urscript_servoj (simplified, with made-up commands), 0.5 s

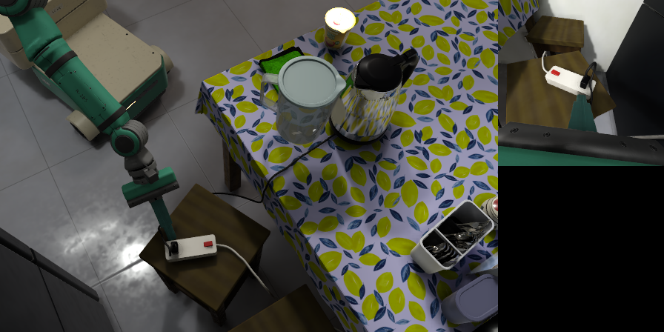R joints 65 42 -98 49 3 -22 66, 699 -368 490, 64 -30 -71, -43 -90 0, 0. Camera 1053 -529 1622, -26 35 -90, 78 63 2
servoj([1.1432, 0.7400, -1.7041, 0.8601, 0.0470, -0.3765, 1.1499])
rq_move(255)

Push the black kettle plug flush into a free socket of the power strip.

servoj([0.8698, 0.7917, -1.5824, 0.5237, 0.1412, -0.2745, 1.1986])
